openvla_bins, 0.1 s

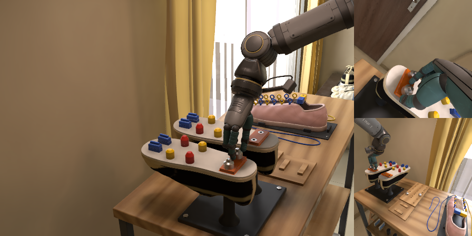R 128 69 858, 7 90 42, -63 37 -68, 16, tips 13 19 104, 13 60 106, 6 37 63. Base. Camera 612, -6 -91 -42

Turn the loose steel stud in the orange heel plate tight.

127 128 128 124 91 111 39 128 131 128 128 123 127 128 128 128 128 128 128
